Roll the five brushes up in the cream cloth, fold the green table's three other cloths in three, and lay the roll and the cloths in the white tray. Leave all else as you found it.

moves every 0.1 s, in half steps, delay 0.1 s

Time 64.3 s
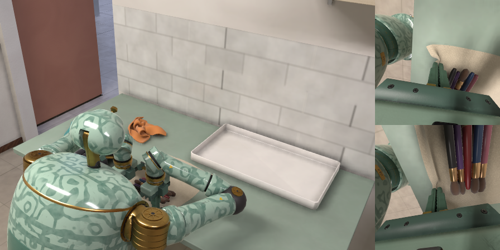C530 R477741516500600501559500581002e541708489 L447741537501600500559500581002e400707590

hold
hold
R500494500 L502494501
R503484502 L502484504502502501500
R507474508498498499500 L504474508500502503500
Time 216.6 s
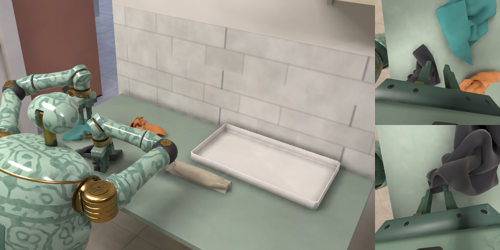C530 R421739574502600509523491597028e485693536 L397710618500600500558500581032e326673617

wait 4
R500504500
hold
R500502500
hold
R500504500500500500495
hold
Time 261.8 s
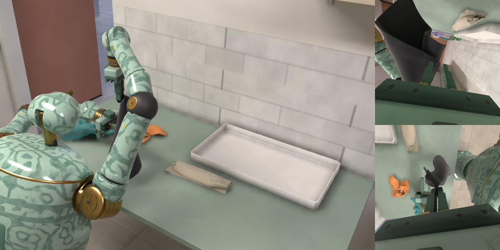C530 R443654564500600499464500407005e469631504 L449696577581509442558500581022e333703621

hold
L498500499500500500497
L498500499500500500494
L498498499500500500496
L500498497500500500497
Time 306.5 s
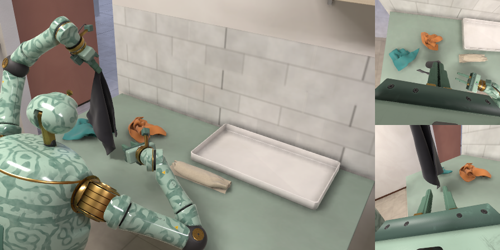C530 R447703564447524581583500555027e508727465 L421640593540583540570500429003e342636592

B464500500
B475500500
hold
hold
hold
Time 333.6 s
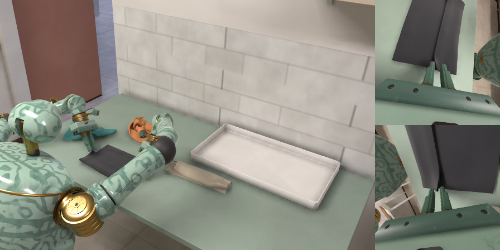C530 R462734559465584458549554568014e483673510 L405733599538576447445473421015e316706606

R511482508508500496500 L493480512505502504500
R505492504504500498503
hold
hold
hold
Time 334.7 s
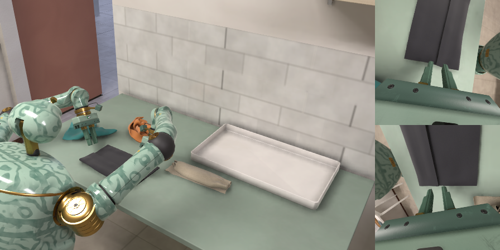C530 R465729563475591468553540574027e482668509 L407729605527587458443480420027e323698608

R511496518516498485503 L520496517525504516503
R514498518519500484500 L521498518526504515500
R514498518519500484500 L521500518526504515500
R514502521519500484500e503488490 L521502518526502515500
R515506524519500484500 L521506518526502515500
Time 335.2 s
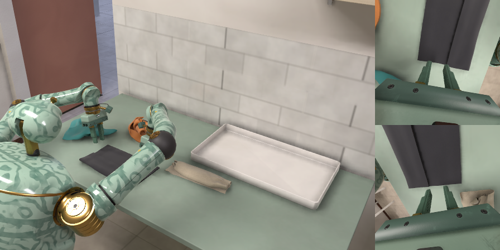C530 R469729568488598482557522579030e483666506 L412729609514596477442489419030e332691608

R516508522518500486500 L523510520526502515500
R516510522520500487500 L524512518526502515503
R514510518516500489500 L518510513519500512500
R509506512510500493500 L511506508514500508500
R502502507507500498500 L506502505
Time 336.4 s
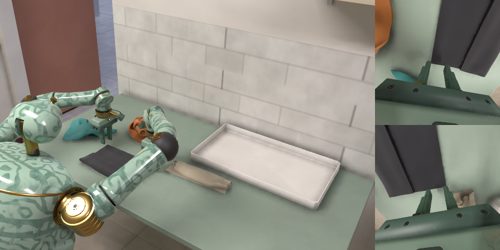C530 R473732575499600500558501581030e485666504 L418732615500600500442500418033e346684606

R498536506 L498534496
R498530506 L500530497
R498516503 L500518497
hold
R498500499 L498500499502500501497
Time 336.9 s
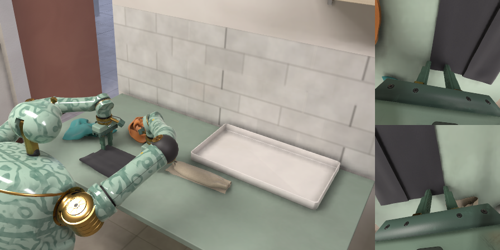C530 R473740576501600499558500581030e485670506 L418740614500600500442500418033e345689606

hold
hold
hold
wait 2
R500502500 L500500500500500500503
L500502500
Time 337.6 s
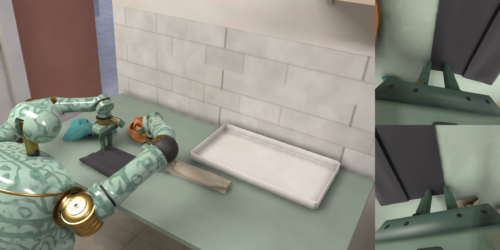C530 R473740576501600500558500581030e485670506 L418740614500600501442500418032e345689606

R498502499500498500500 L498504499500500500497
hold
R501504498 L500502500
hold
L500504500
R498504499500500500496 L498504499500500500496
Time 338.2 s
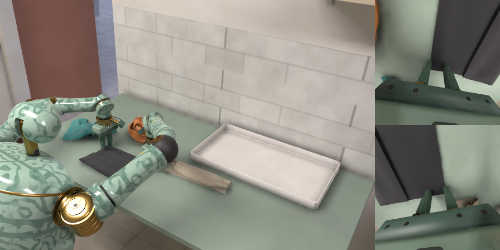C530 R473740576501600500557500582030e485670506 L418740614500600500442500418030e345689606

R498504496 L498504496
R498504496500500500495 L498504496500500500495
R496504495 L496502495
R496502495500500500494 L496504495500500500494
R496502495 L496504495
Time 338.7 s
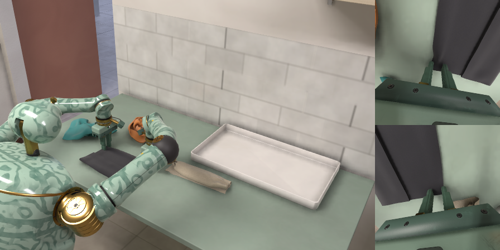C530 R472740576500600500558500582016e486670506 L418740613500600500442500419016e345689606

R496504495500500500494 L495504496500500500494
R496504495 L495504496
R496504495498500499496 L495504496499500502496
R496504495 L495504494
R496504495500500500497
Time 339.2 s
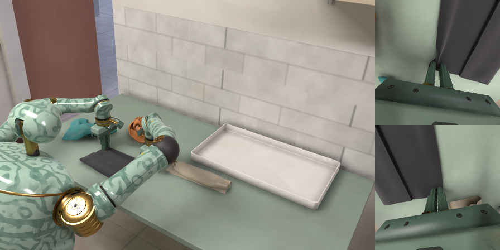C530 R472740575501600500558499582005e486669505 L417740612500600500442500419011e344689607

R496504495 L495504496
R498504496 L495504496500500500496
hold
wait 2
R500502500
R504502505
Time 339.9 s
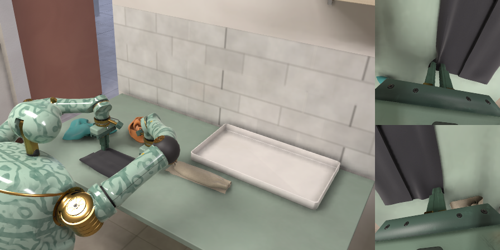C530 R471740574501600501558499582000e487669504 L416740611500600500442501419011e343689607

R508502509
R509502512
R507502510
R507502510
R507502508
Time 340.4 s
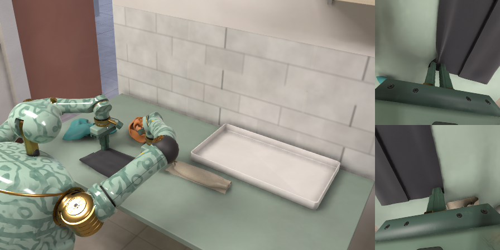C530 R473740576501600500558499582000e486670506 L416740611500600500442501419011e343689607

R505502504
R502502501
hold
hold
R500494500499500502507
R500490503495500504510
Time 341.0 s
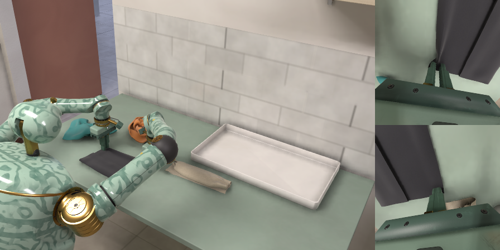C530 R474740578501600500558499582000e485670507 L416740611500600500442501419011e343689607

R500490503495500504500
R499494502496500502515
R500496500496500502500
R500498497496500502515
hold
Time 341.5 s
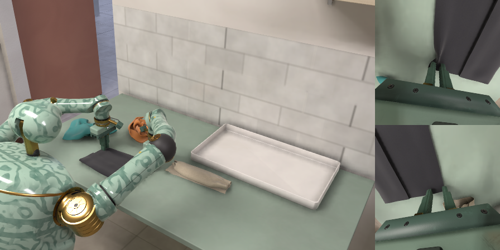C530 R474738578498600496558504581025e483670509 L416740611500600500442501419011e343689607

R498498499499500502500
hold
hold
R496508505
R494516508
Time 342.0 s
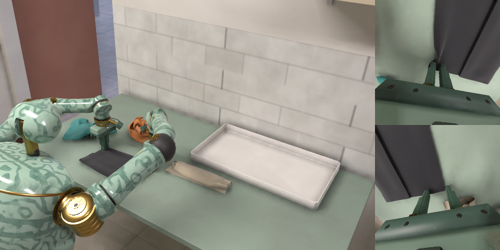C530 R474738578497600495558506581040e483670509 L416740611500600500442500419011e343689607

R495512506
hold
hold
hold
R500502500
hold
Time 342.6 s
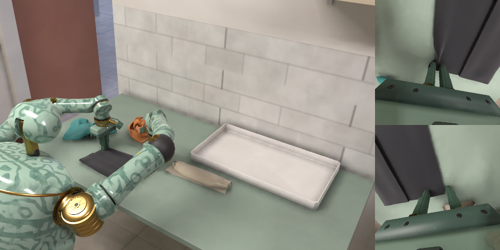C530 R473740579497600495558506581040e482672511 L416740611500600500442500419011e343689607

R500502500
R498502499
R498504499
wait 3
R498504499499500502494
R497504498
R496504495500500500494
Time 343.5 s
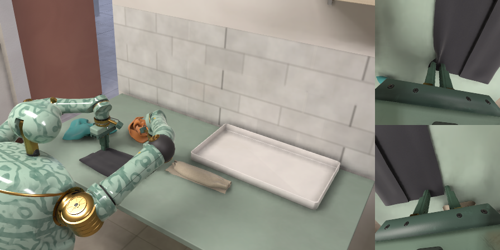C530 R473740579496600495558506581034e482672511 L416740611500600500442501419011e343689607

R495504494
R496504495500500500494
R496504495
R496504495500500500495
R496502495 L498504499
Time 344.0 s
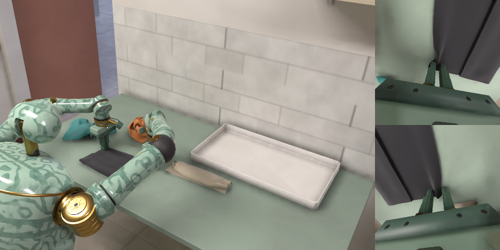C530 R472740578496600495558507581022e483672510 L416740611500600500442501419011e343689607

R496504495500500500494
R496504495
R496504495500500500497
R496502495
R496504495500500500497
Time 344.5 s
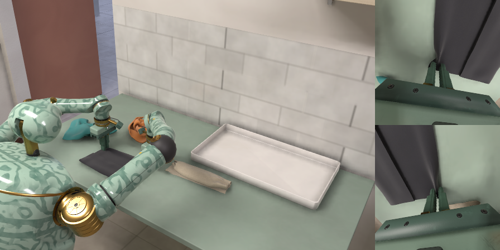C530 R471740577496600495558506581007e484671509 L416740611500600500442501419011e343689607

R495504494
hold
hold
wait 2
L500504500500500500490
L500504500499500502510
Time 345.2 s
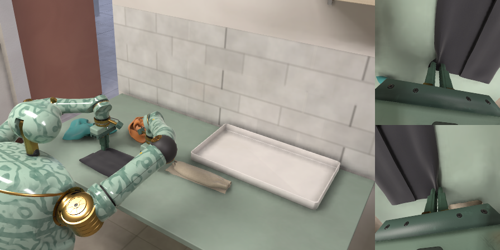C530 R471740576496600495558506581005e484671508 L416740611500600500442501419011e343689607

L500504503
L502502507499498502519
L508492513498498503500
L511484516495500504505
L509488512495500504500
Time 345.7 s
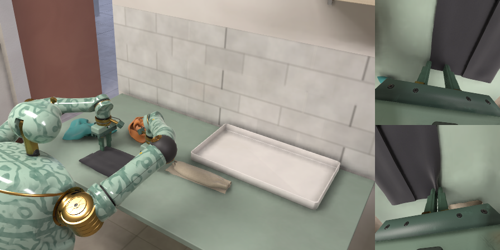C530 R471740576496600495558506581005e484671508 L417740613499600499442498418032e345689606

L505496506496500502504
L504500505496500502500
hold
hold
hold
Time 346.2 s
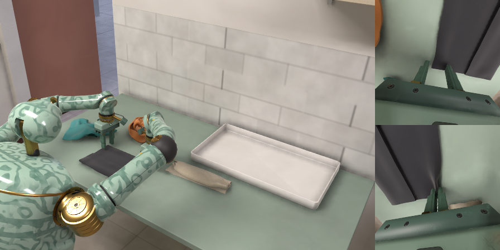C530 R471740576496600495558506581005e484671508 L419739615496600495442493419040e349687605

L498504499
L500510497
hold
L501502498
L500500500
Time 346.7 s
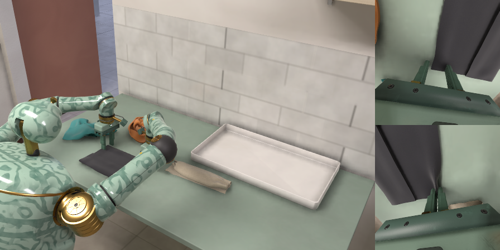C530 R471740576496600495558506581005e484671508 L419740615496600495442494418040e349688605

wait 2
L498502499
L498504499
L501504498
L501504498
L498506499
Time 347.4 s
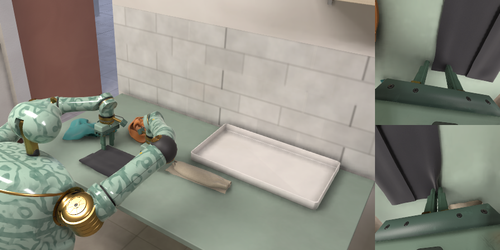C530 R471740576496600495558506581005e484671508 L419741615496600495442494418040e349688605

L498504499
L498504499502500501500
L498504499502500501494
L497504498
L497504498500500500493
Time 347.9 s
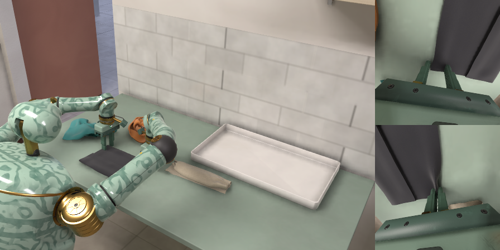C530 R471740576496600495558506581005e484671508 L419741615496600495442494419034e349688605

L496504495
L496506495500500500494
L496504495
L496504495500500500494
L495504494
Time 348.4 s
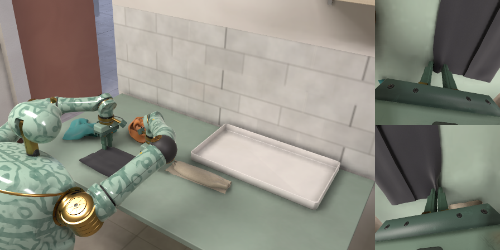C530 R471740576496600495558506581005e484671508 L418741614496600495442494419017e348689606

L495506496500500500494
L495504496
L496504495502500501497
L495504494
L495506496500500500497
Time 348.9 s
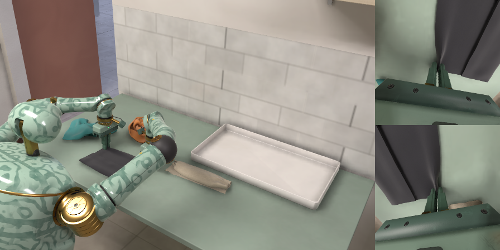C530 R471740576496600495558506581005e484671508 L417741612496600496442494419007e347689606

L495504496
L495504496
L496504495
hold
L498504499500500500504
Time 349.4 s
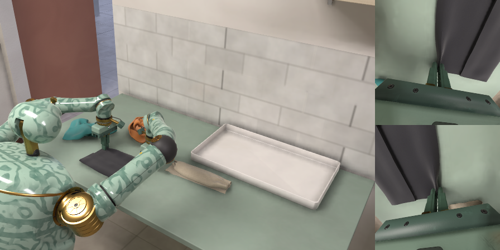C530 R471740576496600495558506581005e484671508 L417740612497600495442494419005e346689606

hold
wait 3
R498494496501500498500 L497496498502500501500
R496486495502500497500 L495486496503500500500
R495476494505500494500 L495474494505500496500
R492468491508498493500 L493466490508500496500
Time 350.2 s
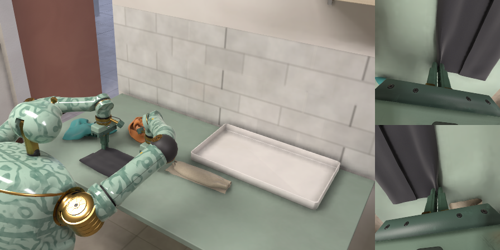C530 R470739575498600496558504581004e485670507 L416739611497600497442496419005e345688606

R490466487509498494500 L491466486508500496500
R489470484509500494500 L490470483506500495500
R487474480508500493500 L487472480508500493500
R484476478508500493500 L484476478509500494500
R481482476509500494500 L482482474509500494500
